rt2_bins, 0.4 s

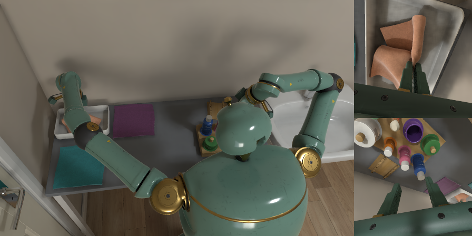R 408 -99 221, 32 26 -91, -64 77 0, 48. L 662 499 55, 3 0 -100, 99 -13 3, 4. Base. Camera -149 337 996, 58 -21 -79, -27 -96 6

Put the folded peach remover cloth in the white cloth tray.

0 128 128 128 128 128 128 143 135 128 117 127 124 129 248 128 128 128
